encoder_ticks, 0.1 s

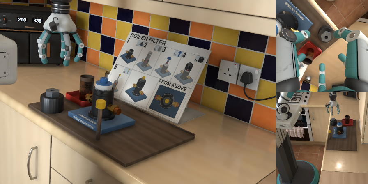R joints -40 37 100 0 44 -46, 484 352 206, 0 -1 -100, 7 100 -1, 99, tips 0 -57 147, 55 -18 147, 34 46 146, -34 46 146, -55 -18 147. Torso joints 909. Base. Camera -61 -680 477, 63 71 -30, 76 -64 11
1597,2466,3183,2044,2543,1526,99,0,-57,147,55,-18,147,34,46,146,-34,46,146,-55,-18,147,909,0,0,2048

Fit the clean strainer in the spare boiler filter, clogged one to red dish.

1578,2505,3175,2048,2512,1446,99,0,-58,147,55,-18,147,34,47,146,-34,47,146,-55,-18,147,909,0,0,2048
